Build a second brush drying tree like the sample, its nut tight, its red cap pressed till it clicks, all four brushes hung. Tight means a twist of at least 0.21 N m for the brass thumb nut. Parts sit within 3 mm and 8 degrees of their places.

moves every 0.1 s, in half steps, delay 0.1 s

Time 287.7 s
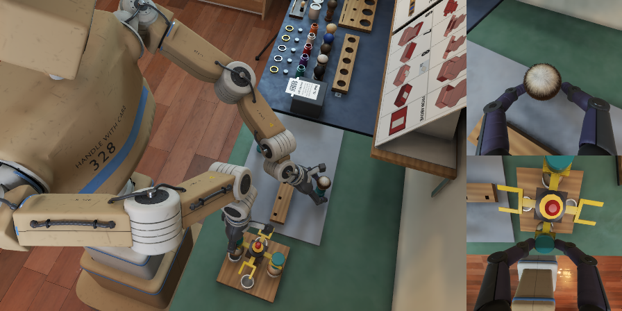C558 R512753344502600501465501406028t500478645i500522646e472654315 L579776395566575512518500402056t500537646i500464647e507693429

R495498496
R494498494
R494496492
R493496490
R497498499
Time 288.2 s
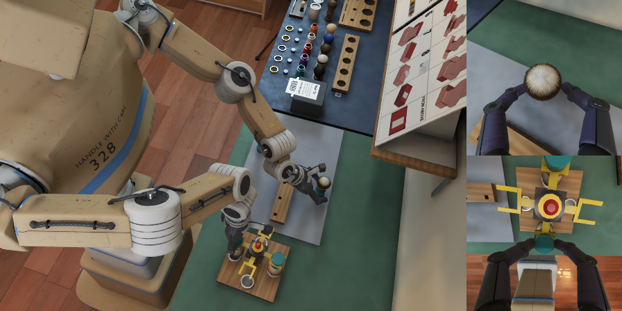C558 R511753344502600501465502406028t500478645i500522646e472654314 L579776395566575512518500402056t500537646i500464647e507693429

hold
hold
R496496498
hold
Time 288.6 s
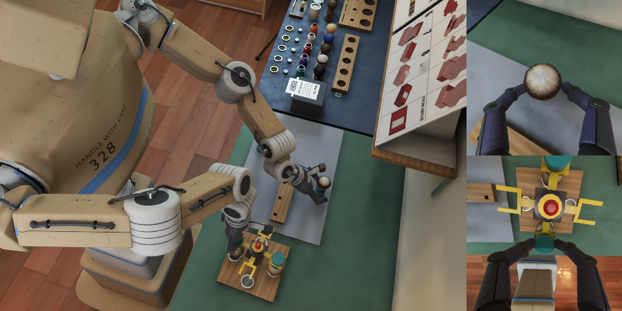C558 R511753344502600501465501406028t500478645i500522646e472654314 L579776395566575512518500402056t500537646i500464647e507693429

hold
R496500501501500502500
R497502502
hold
hold
